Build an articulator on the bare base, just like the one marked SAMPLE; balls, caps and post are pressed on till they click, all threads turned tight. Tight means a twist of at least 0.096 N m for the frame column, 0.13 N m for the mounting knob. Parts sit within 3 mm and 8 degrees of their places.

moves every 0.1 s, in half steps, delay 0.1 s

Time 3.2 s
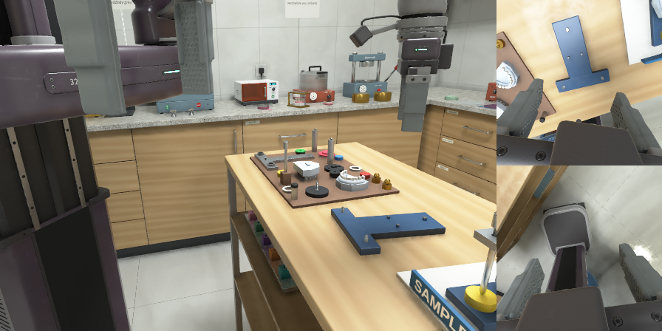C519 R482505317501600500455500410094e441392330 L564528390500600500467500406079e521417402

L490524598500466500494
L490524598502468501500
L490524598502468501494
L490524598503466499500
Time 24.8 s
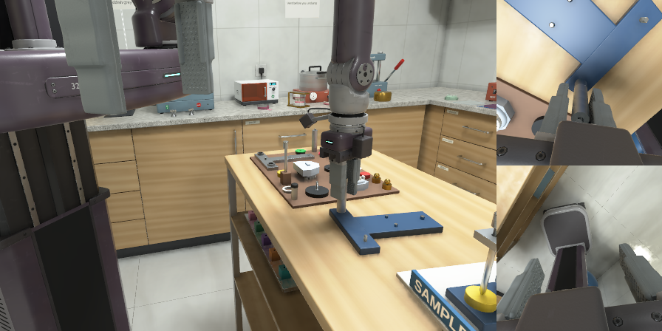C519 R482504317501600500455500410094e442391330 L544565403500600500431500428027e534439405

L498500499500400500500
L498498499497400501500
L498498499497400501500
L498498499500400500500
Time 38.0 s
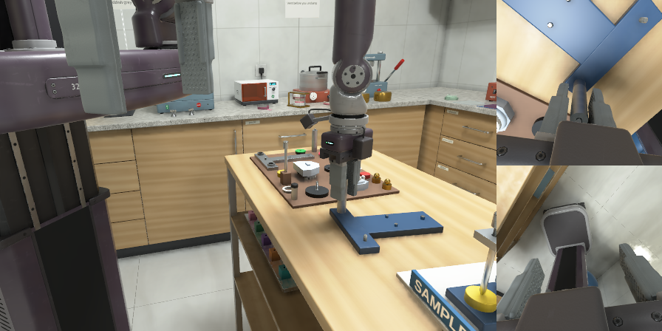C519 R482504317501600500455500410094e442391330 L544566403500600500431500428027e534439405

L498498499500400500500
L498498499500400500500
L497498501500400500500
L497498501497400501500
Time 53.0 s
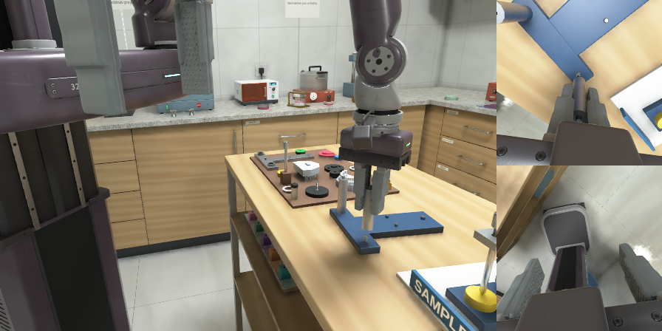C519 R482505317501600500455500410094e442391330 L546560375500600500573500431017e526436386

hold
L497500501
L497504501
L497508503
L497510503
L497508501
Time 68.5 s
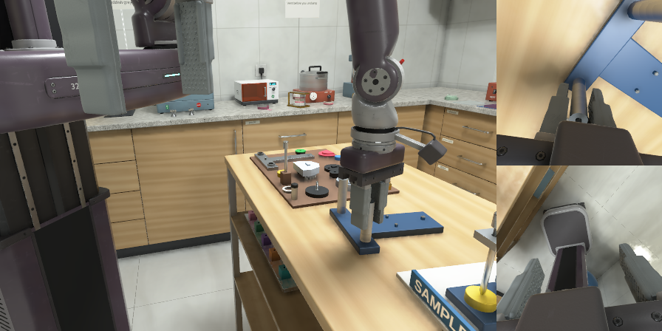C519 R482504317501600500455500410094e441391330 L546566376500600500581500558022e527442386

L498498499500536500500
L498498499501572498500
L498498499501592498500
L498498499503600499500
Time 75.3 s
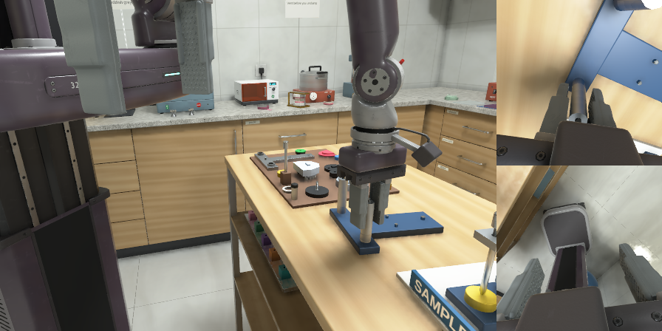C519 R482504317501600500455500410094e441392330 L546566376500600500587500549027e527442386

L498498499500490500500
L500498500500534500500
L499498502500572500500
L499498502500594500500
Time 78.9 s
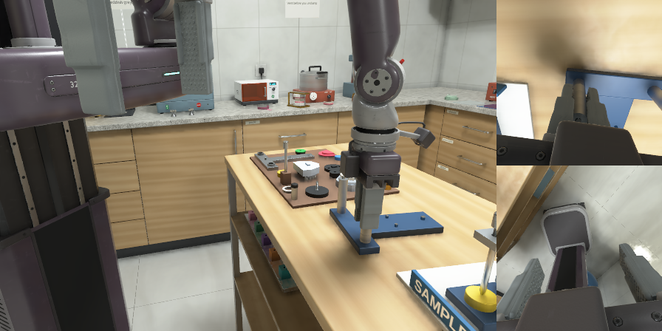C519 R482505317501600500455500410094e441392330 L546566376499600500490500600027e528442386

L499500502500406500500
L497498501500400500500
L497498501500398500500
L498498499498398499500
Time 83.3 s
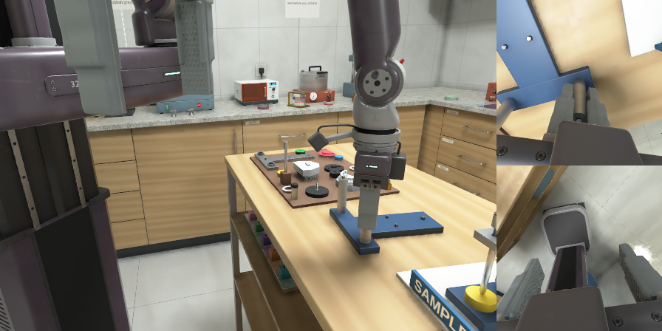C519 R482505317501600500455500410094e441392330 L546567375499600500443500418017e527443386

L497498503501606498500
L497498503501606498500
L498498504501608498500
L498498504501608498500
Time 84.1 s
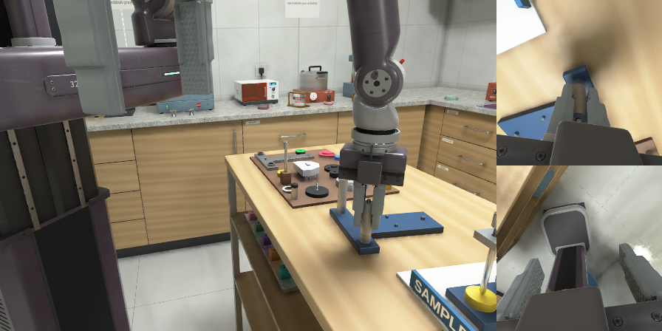C519 R482505317501600500455500410094e441392330 L546567375499600500421499561017e527443386

L498498504499564497500
L498498504499548497500
L498498504501540498500
L498498504501538498500
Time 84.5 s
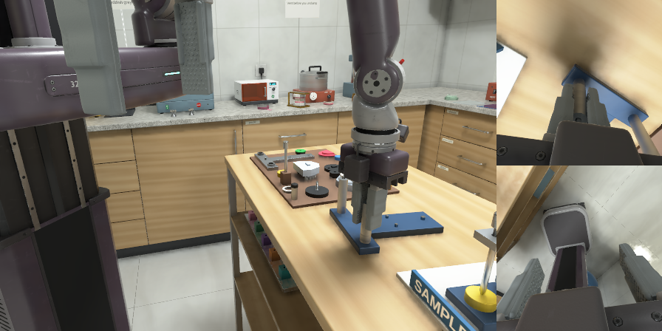C519 R482505317501600500455500410094e441392330 L546567375499600500456500590017e527443386

L499498502499534497500
L499498502499520497500
hold
hold
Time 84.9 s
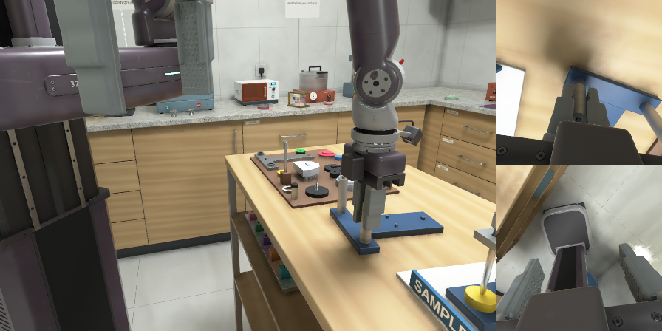C519 R482505317501600500455500410094e441392330 L546567376500600500474500597017e527443386

L499498502501502498511
hold
L499500502498500499500
hold
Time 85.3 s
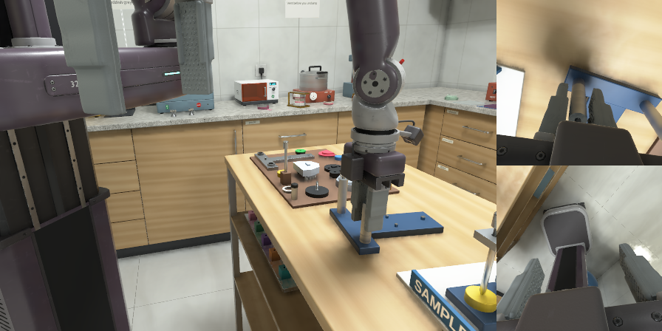C519 R482504317501600500455500410094e441392330 L546567376500600500475500597028e527443386

L499494502
L499474502
L499452502
L498424504500498500500
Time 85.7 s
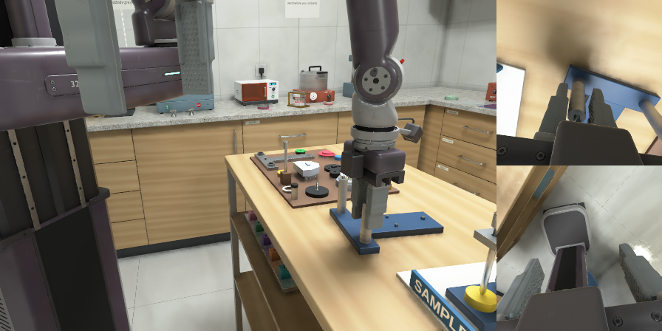C519 R482505317501600500455500410094e441392330 L546565376500600500475500597028e527441387

L503408508500492500500
L510424522500480500500
L517454536502470501500
L523480543501464503500
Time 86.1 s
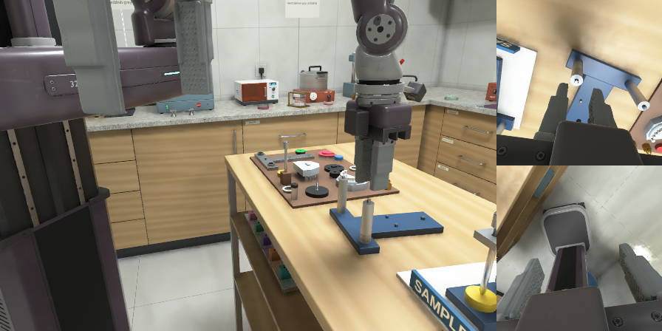C519 R481504317501600500455500410094e441392330 L547547379501600499465501594028e522425393

L525498543499462502500
L524506545500462500500
L522508544503464499500
L522510544503464499500
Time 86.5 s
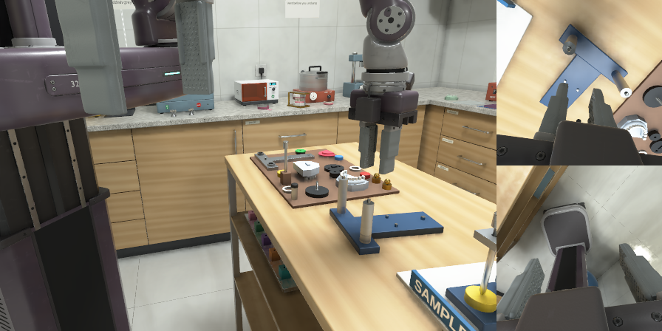C519 R482505317501600500455500410094e441392330 L553547389500600500440500580028e525427400

L523510543500462500500
L523510543500462500500
L523510543501464498500
L523512543501464498500
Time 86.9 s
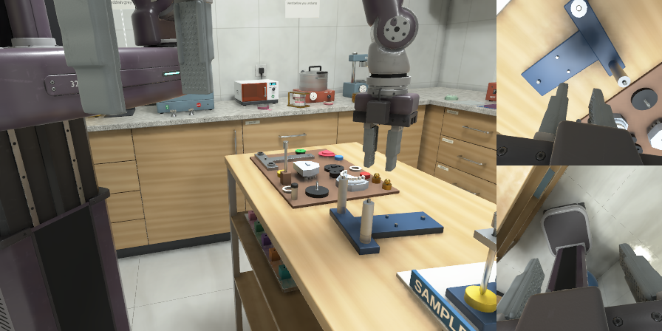C519 R482504317501600500455500410094e441392330 L559549398500600500420500560028e529430406

L523512543500462500500
L525510543500462500500
L522510544500464500500
L522510544501464498500
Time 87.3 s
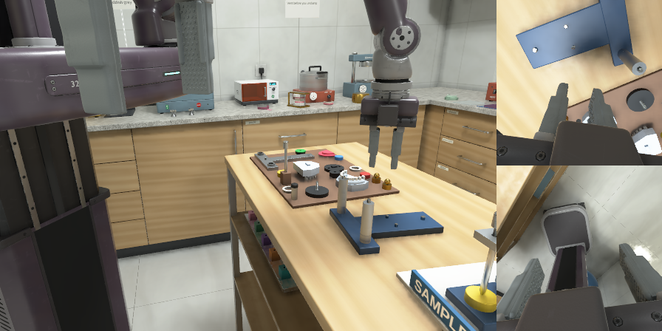C519 R482504317501600500455500410094e441392330 L564552407499600500406500535028e533434413

L520510544501462498500
L521510542501464498500
L523510543500464500500
L523508543500464500500
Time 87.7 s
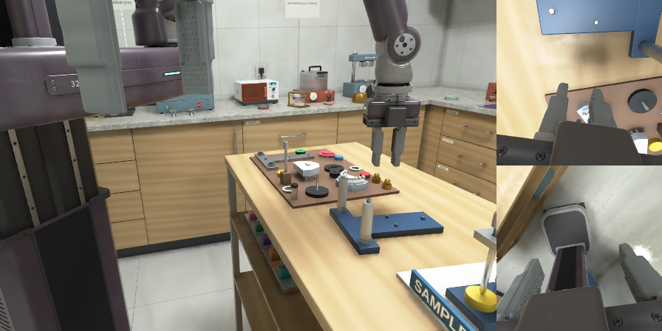C519 R482504317501600500455500410094e441392330 L570555417500600500400500507028e535438420

L521510542501464498500
L523510543501462498500
L523512543500462500500
L522520540500464500500
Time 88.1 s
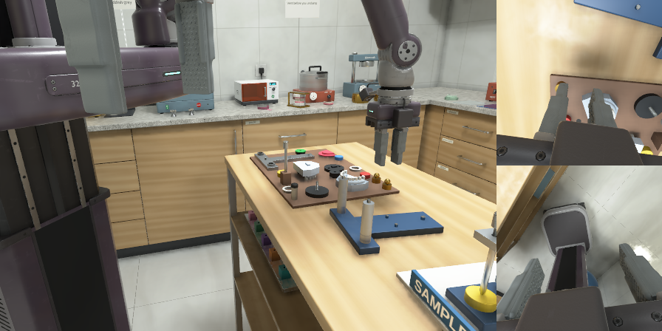C519 R482504317501600500455500410094e441392330 L575558426500600499402500479028e537443426

L519528537501468498500
L513536525501478498500
L504536511501490498500
L498522504
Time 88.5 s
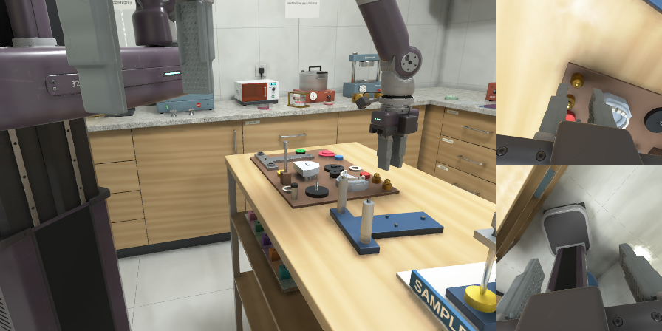C519 R482504317501600500455500410094e441392330 L579564433500600499408500460028e539450429

hold
L498498499500500500500
hold
hold
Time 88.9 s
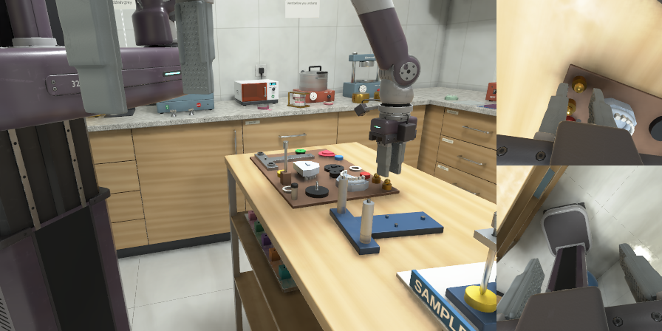C519 R482504317501600500455500410094e441392330 L579567433500600499409500459028e539453430

hold
hold
L497496497
L495496496
hold
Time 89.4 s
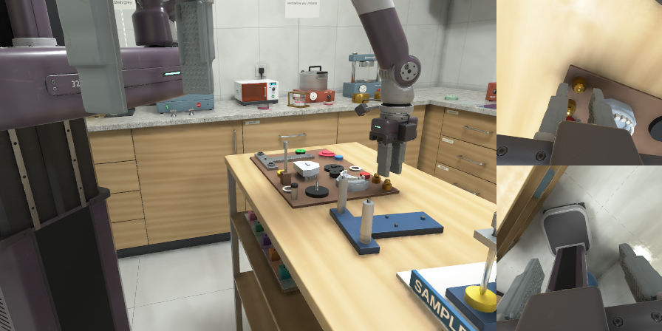C519 R482504317501600500455500410094e441392330 L579567433500600500409500459028e539452429

hold
hold
L497510501
L497524503
L497526503
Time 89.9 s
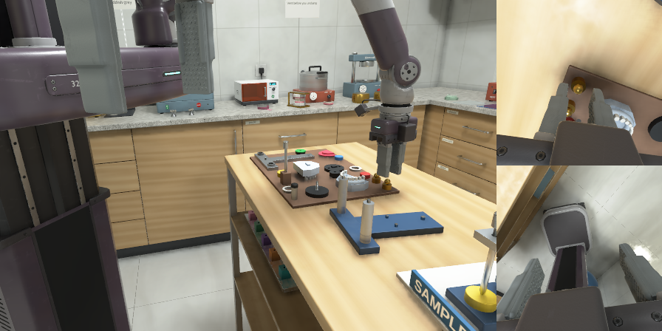C519 R482504317501600500455500410094e441392330 L579569433500600499409500459028e540455430

L497522501
L498512499
hold
hold
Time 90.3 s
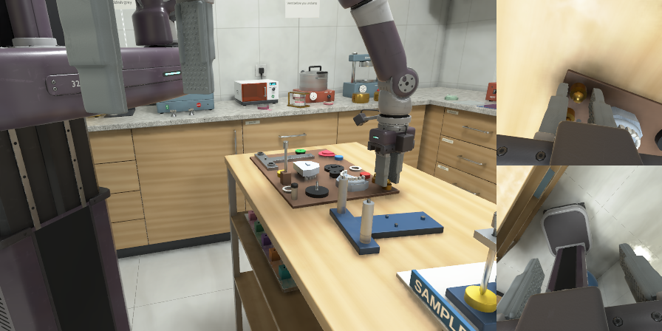C519 R482504317501600500455500410094e441392330 L579573433500600499409500459028e540458430

L498496499501500498472
hold
hold
hold
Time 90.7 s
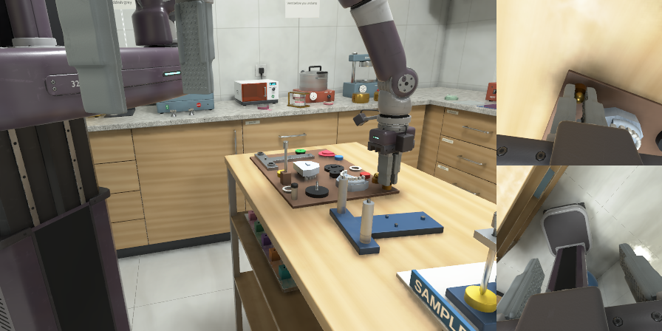C519 R482504317501600500455500410094e441392330 L579573433500600500409500459012e540458430

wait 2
L493478497500496500500
L487456490500492500500
L471446476499482502500
L457448464499472502500
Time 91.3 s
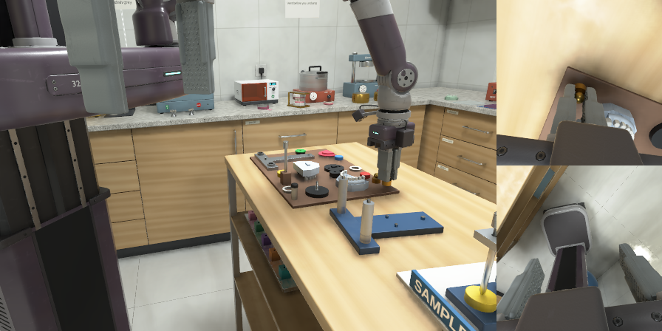C519 R482504317501600500455500410094e441392330 L578569433501600500410501456012e539453429

L448456458499468502500
L447464455499466502500
Re500502500 L447468455499464502500e489452469
L446470455499464502500
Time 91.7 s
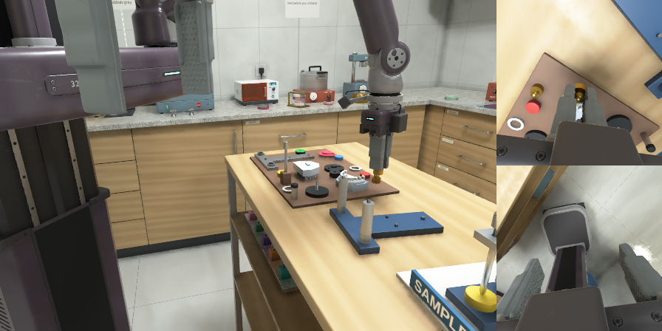C519 R482504317501600500455500410094e441392330 L568559424501600500423501437012e535440424

L446470455499464502500
L446470455499464502500
L446470455499464502500
L447470455499464502500
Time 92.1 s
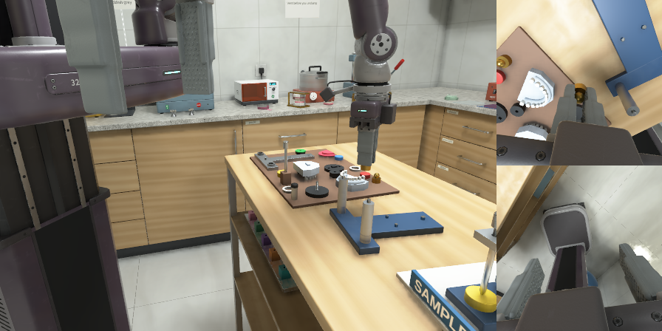C519 R482504317501600500455500410094e441392330 L556552414500600500446500416012e530428415

L449474456499464502500
L452480460498468499500
L463490469498476499500
L474498480499484502500
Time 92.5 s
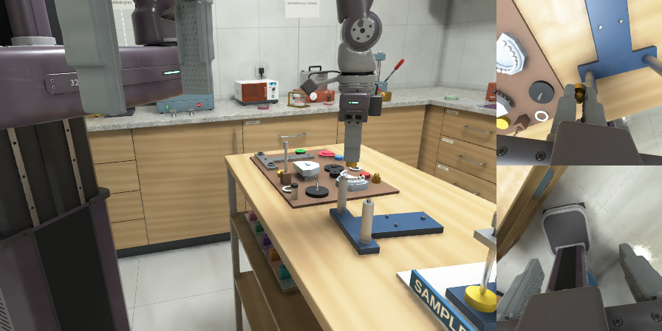C519 R482504317501600500455500410094e441392330 L546547405501600500468500405012e526423408

L487502490499492502500
L494500498
hold
hold
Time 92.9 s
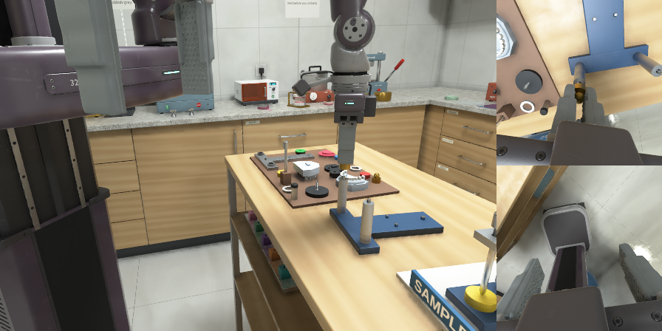C519 R482504317501600500455500410094e441392330 L543548403500600500473500404012e525423407

hold
L498504499
L496508498
L496510500
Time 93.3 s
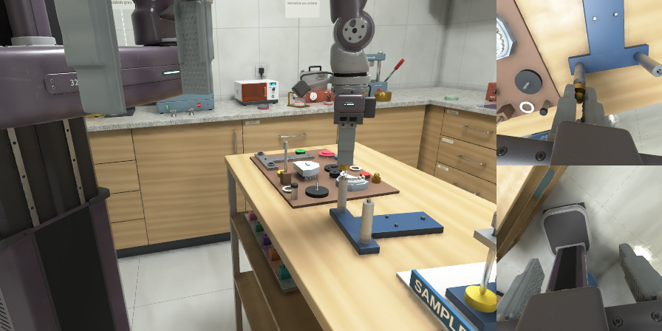C519 R482504317501600500455500410094e441392330 L543549403500600500473500404012e526424407

L497508501
L498508499
L498508499
L498508499
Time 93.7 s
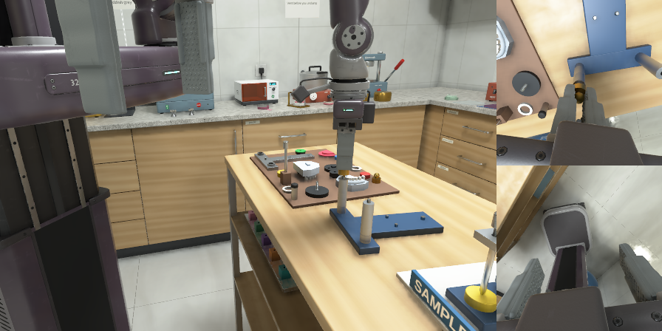C519 R482504317501600500455500410094e441392330 L543551403500600500473500404012e527426407

L497508501
L497510501
hold
L497498501
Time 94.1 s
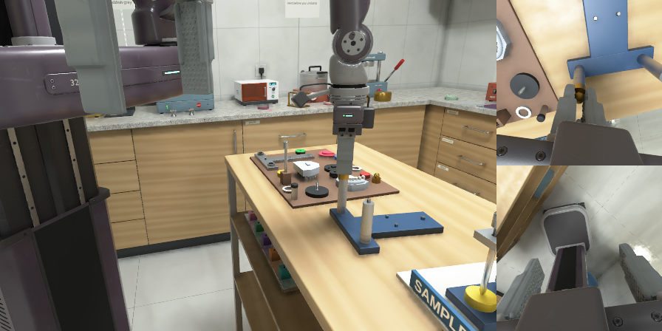C519 R482504317501600500455500410094e441392330 L543553403500600500473500404012e528427407

hold
hold
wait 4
L498502499
L498506499
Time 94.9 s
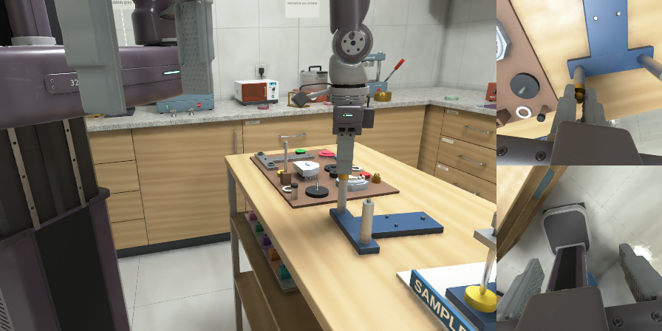C519 R482504317501600500455500410094e441392330 L543553403500600500473500404012e528427407

L497508501
L497512501
L497516501
L497518501
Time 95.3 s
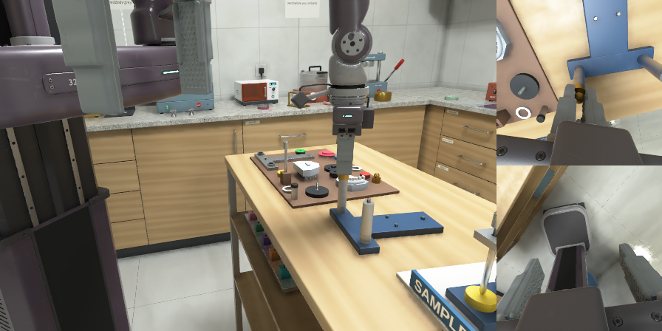C519 R481504317501600500455500410094e441392330 L543553403500600500473500404012e528428406

hold
hold
L497510501
L497506501
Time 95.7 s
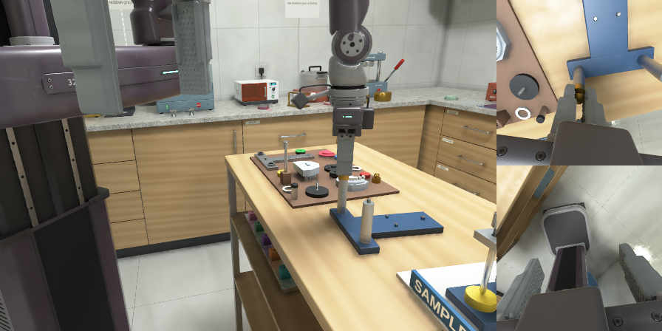C519 R481505317501600500455500410094e441392330 L543554403501600500473500404012e528428406

L497498501
L496494500
L496492500
hold
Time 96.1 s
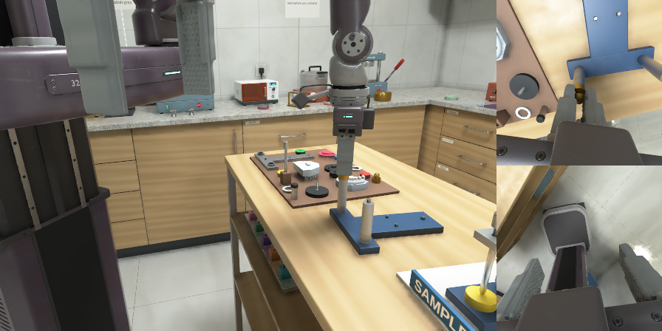C519 R482505317501600500455500410094e441392330 L543554403500600500473500404012e528428406

hold
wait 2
L497496501
L497498501500500500511
hold
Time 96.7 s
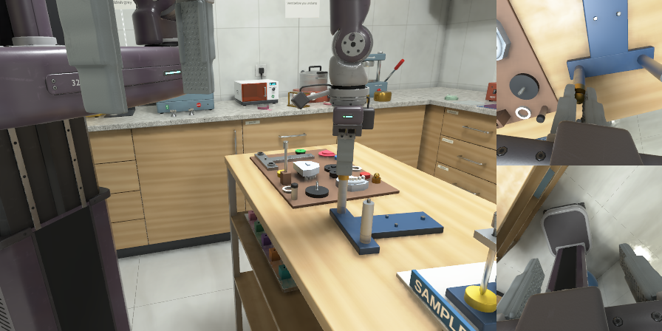C519 R482504317501600500455500410094e441392330 L543554403500600500473500404012e528428407

hold
L498500499
L498496499
L501480503
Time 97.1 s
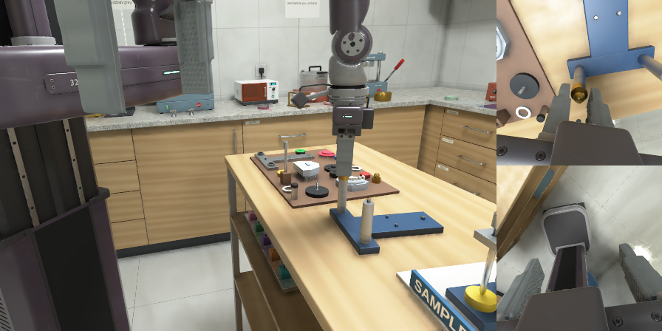C519 R482504317501600500455500410094e441392330 L543554403500600500473500404023e528428406

L506464511500504500500
L522468534500512500500
L543482556500520500503
L555506570502524501500
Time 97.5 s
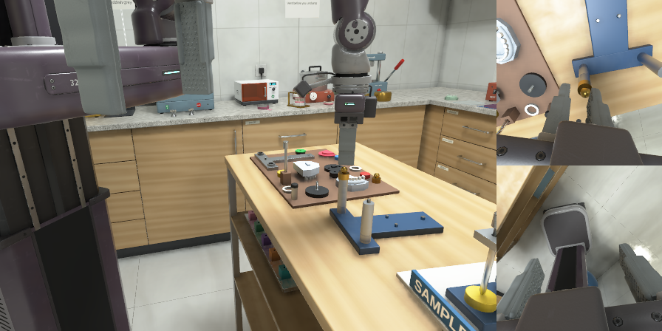C519 R481504317501600500455500410094e441392330 L547548408500600500467500406024e527424413

L558526573502526501500
L556536572501526498500
L556538572501526498500
L556540572503526499500
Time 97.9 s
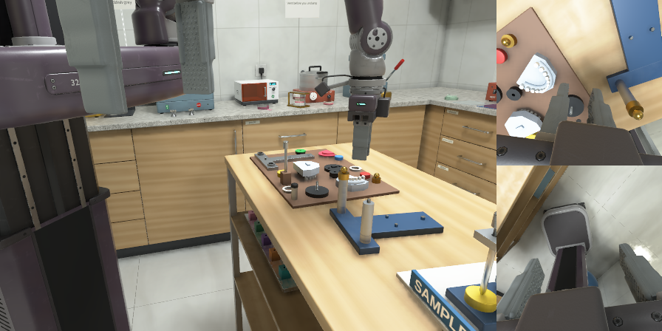C519 R482504317501600500455500410094e441392330 L560554423499600499449499414026e533433425

L554540571503526499503
L553540569502524496500
L547536562502522496500
L537530546501518498500
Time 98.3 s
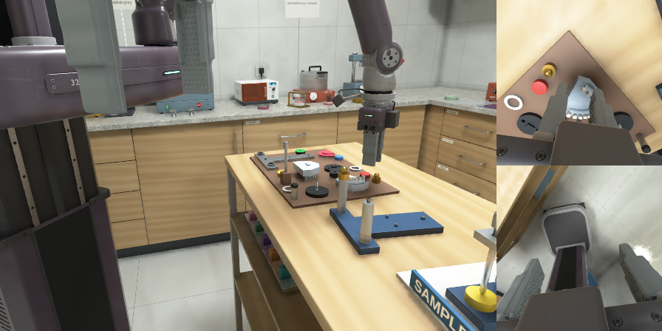C519 R482504317501600500455500410094e441392330 L572563438499600499434499425029e537446434

L522522529501510498500
L510512513
L501504503503502499500
hold
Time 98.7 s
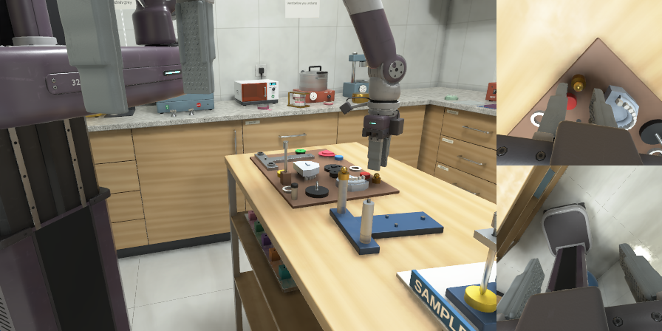C519 R482504317501600500455500410094e441392330 L577567444499600499429499430029e538452437

L498498499501500498500
hold
hold
L496510498
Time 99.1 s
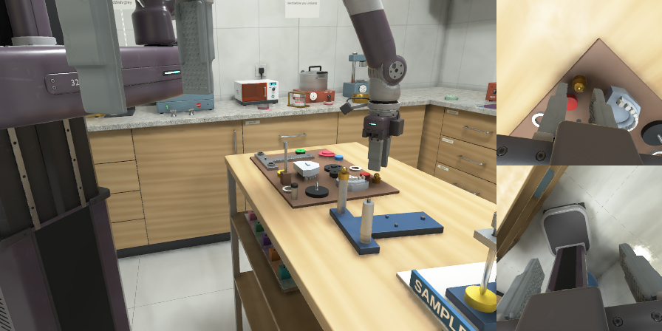C519 R482504317501600500455500410094e441392330 L577567444500600500429500430029e538452437

L496524498
L496528498
L498522499
L498510499
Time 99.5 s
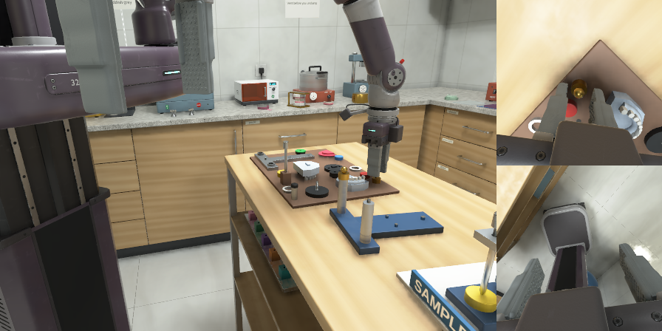C519 R482504317501600500455500410094e441392330 L576572444500600500429500430029e539457437

hold
L496498498
hold
L498498499500500500471
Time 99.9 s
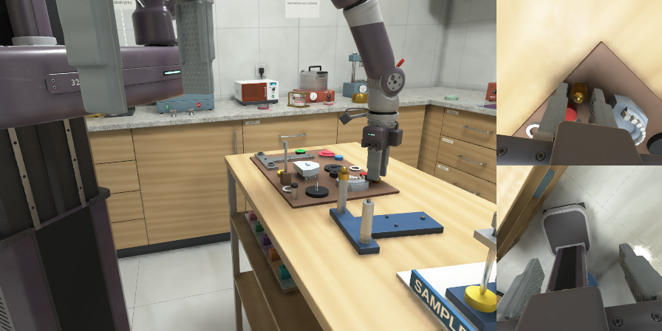C519 R482504317501600500455500410094e441392330 L576573444500600500429500430029e539457437

hold
hold
hold
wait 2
L493480495
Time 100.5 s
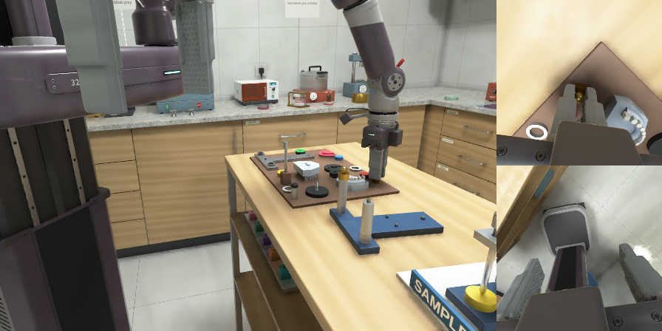C519 R482504317501600500455500410094e441392330 L577573444500600500429500430012e539457437

L491460485
L482450462500498500500
L472450440500496500500
L464458423500494500500
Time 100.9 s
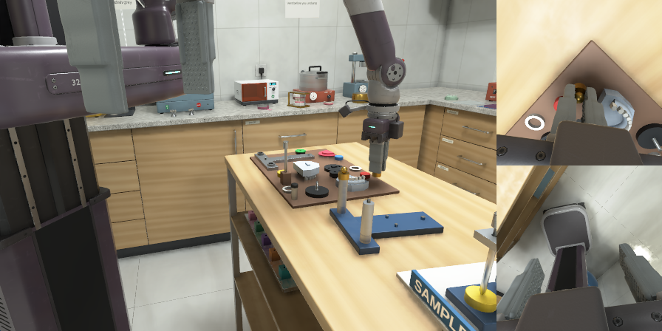C519 R482504317501600500455500410094e441392330 L574565438501600500430501429012e538446431

L460468415499494502500
L458474412499494502500
L459474413497494501500
L458474410497494501500
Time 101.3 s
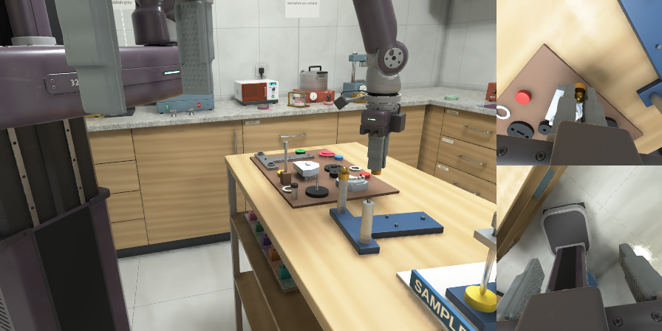C519 R482504317501600500455500410094e441392330 L566559420501600501433501426012e535437419

L458474410499494502500
L458474412499494502500
L458474412497494501500
L458474410497492501500
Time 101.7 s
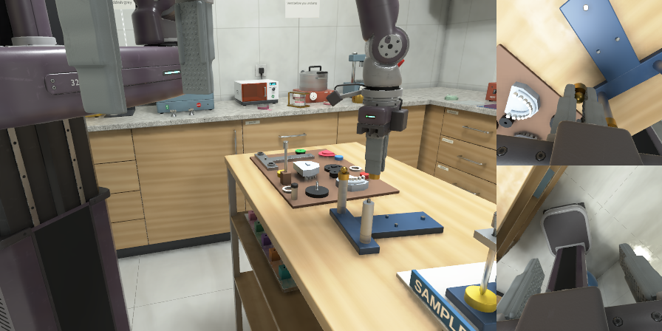C519 R482504317501600500455500410094e441392330 L557553401500600501437501423012e529431405

L459476413
L460478415499494502500
L464480423500494500500
L471488442498496499500
